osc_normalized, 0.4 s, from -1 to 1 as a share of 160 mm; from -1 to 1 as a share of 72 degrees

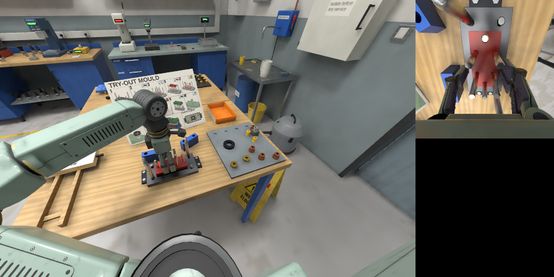R 606 7 63, 1 0 -100, -100 0 -1, 66. Base. Camera 235 -27 495, 69 -24 -68, -33 -94 0

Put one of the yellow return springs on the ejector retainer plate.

[0.004, -0.069, 0.508, 0.001, 0.002, 0.003, -0.10, 0.000, 0.000, 0.000]
